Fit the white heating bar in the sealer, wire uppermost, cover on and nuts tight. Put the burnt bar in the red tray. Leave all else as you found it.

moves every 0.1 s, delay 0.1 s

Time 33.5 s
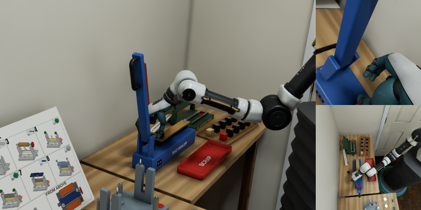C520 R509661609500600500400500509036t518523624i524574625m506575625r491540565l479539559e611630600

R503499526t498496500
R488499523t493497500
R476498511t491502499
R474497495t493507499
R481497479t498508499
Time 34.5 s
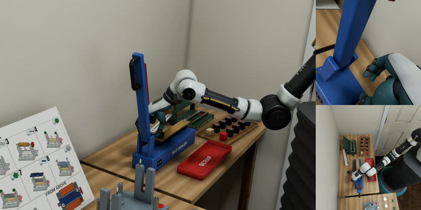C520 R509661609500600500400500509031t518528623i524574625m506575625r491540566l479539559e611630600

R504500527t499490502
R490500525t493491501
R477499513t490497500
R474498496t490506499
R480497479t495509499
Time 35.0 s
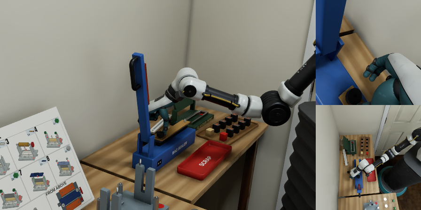C520 R505661617501600500400501509048t510512624i524574625m506575625r491540566l479539559e607627606

R495497471t500510499
R512497472t506508500
R525499483t510502501
R528500502t509494502
R520500519t505490502
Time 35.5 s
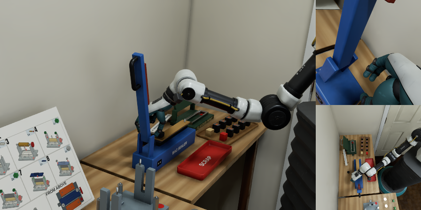C520 R509660609500600500400500509032t518528623i524574625m506575625r491540566l479539559e610630600

R504499528t500490502
R489500525t495492501
R477499512t491499500
R474498495t492506499
R480497478t496508499
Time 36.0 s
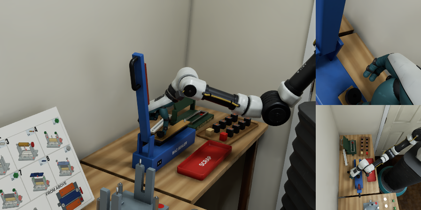C520 R506661618501600500400501509048t512511625i524574625m506575625r491540566l479539559e607627606

R494497471t501509499
R512497472t506508500
R527499484t509501501
R534499502t508495502
R531500515t504491502
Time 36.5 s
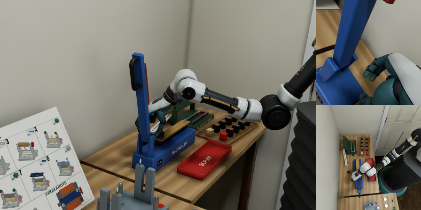C520 R510660609500600500400500509032t518527623i524574625m506575625r491540566l479539559e611631600

R519499514t500491502
Rt498494501
Rt497498500
Rt497500499
hold
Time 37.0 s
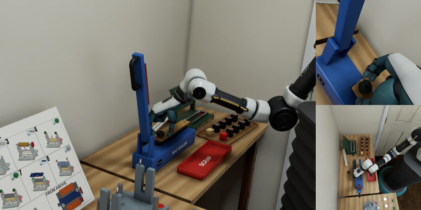C520 R515660613500600500400500509041t516519625i524574625m506575625r491540566l479539559e615632604

hold
hold
hold
hold
R501498499
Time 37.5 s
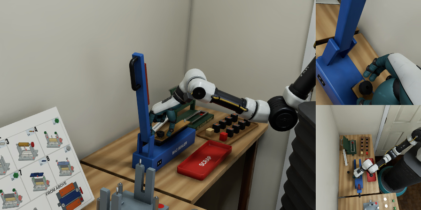C520 R515660612500600500400500509041t515519624i524574625m506575625r491540566l479539559e615632604

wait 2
R490499509
R479499517
R472498513
R473498499t500503500
R480498483t501506500
